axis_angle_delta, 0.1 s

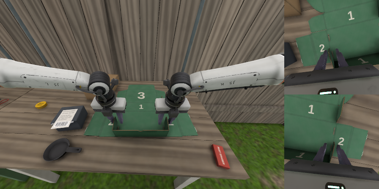R 456 -111 52, 16 1 -99, 5 -100 -1, 43. L 457 138 54, 17 -1 -99, -5 -100 0, 36. Base. Camera 157 1 470, 78 1 -63, 2 -100 0

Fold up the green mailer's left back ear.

right position: -0.5 0.2 4.9; rotation: -0.11 0.11 -0.99 4.6; gripper: 8.3
left position: -0.4 0.7 4.6; rotation: 0.00 0.00 1.00 4.5; gripper: 0.0
base: 0.0 0.0 0.0
